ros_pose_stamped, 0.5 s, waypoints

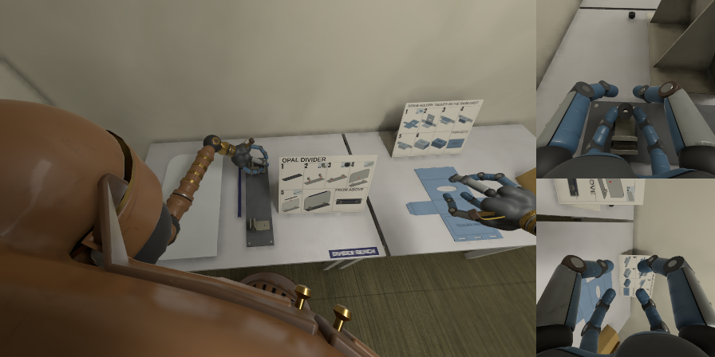R 665 -400 352, 71 41 -57, 71 -41 58, 65, tips 0 -42 179, 42 0 178, 0 42 179, -42 0 179. L 655 332 79, 41 -67 -61, -37 -74 56, 44, tips 0 32 179, 32 0 179, 0 -32 179, -32 0 179. Base. Head 26 57. Camera 97 30 921, 48 24 -84, 44 -90 0
right_pose: {position: {x: 0.6650, y: -0.3998, z: 0.3518}, orientation: {x: 0.704, y: 0.540, z: 0.458, w: 0.060}}
right_gripper: {position: 0.0647}
right_thumb: {thumb_x: 0.0000, thumb_y: -0.0424, thumb_z: 0.1791}
right_index: {index_x: 0.0418, index_y: 0.0002, index_z: 0.1785}
right_middle: {middle_x: 0.0003, middle_y: 0.0418, middle_z: 0.1787}
right_ring: {ring_x: -0.0422, ring_y: 0.0002, ring_z: 0.1788}
left_pose: {position: {x: 0.6552, y: 0.3321, z: 0.0788}, orientation: {x: 0.893, y: -0.101, z: 0.271, w: 0.345}}
left_gripper: {position: 0.0438}
left_thumb: {thumb_x: 0.0000, thumb_y: 0.0316, thumb_z: 0.1791}
left_index: {index_x: 0.0320, index_y: 0.0002, index_z: 0.1793}
left_middle: {middle_x: 0.0001, middle_y: -0.0319, middle_z: 0.1791}
left_ring: {ring_x: -0.0320, ring_y: 0.0001, ring_z: 0.1791}
base: {forward: 0.0000, left: 0.0000, turn_left: 0.000}
head: {pan: 0.451, tilt: 1.002}

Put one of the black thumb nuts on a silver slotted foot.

right_pose: {position: {x: 0.6649, y: -0.3998, z: 0.3519}, orientation: {x: 0.704, y: 0.540, z: 0.458, w: 0.059}}
right_gripper: {position: 0.0648}
right_thumb: {thumb_x: 0.0000, thumb_y: -0.0421, thumb_z: 0.1790}
right_index: {index_x: 0.0419, index_y: 0.0002, index_z: 0.1784}
right_middle: {middle_x: 0.0003, middle_y: 0.0419, middle_z: 0.1787}
right_ring: {ring_x: -0.0418, ring_y: 0.0002, ring_z: 0.1787}
left_pose: {position: {x: 0.6549, y: 0.3337, z: 0.0637}, orientation: {x: 0.893, y: -0.100, z: 0.271, w: 0.345}}
left_gripper: {position: 0.0283}
left_thumb: {thumb_x: 0.0000, thumb_y: 0.0314, thumb_z: 0.1784}
left_index: {index_x: 0.0320, index_y: 0.0002, index_z: 0.1795}
left_middle: {middle_x: -0.0039, middle_y: -0.0248, middle_z: 0.1771}
left_ring: {ring_x: -0.0250, ring_y: -0.0039, ring_z: 0.1771}
base: {forward: 0.0000, left: -0.0001, turn_left: 0.000}
